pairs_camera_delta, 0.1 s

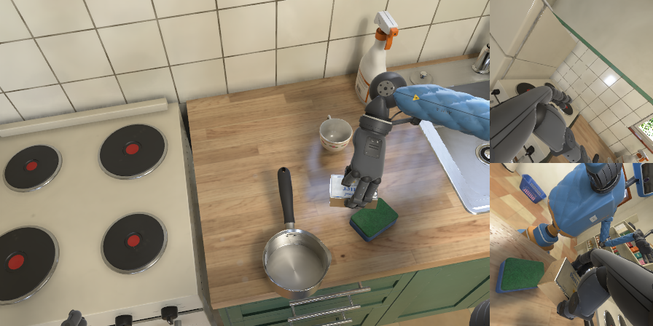R 236 55 895, -25 61 75, -14 75 -65, 56, tips 17 11 124, 27 84 125, 6 84 125, -13 42 57. L -167 226 497, 55 -55 62, 84 35 -42, 96, tips 17 13 122, 29 -106 124, 6 -107 125, -18 -107 121. Camera 894, -6 -58 -81

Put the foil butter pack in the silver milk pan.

R: position x=-39 y=+32 z=-24 rotation rx=-0.4 ry=+1.9 rz=+1.2 grip=-15 thumb thumb_x=+3 thumb_y=+32 thumb_z=-7 index index_x=-1 index_y=-16 index_z=-2 middle middle_x=+0 middle_y=-17 middle_z=-3 ring ring_x=+0 ring_y=-1 ring_z=+1 | L: position x=+0 y=+0 z=+0 rotation rx=+0.1 ry=+0.0 rz=+0.0
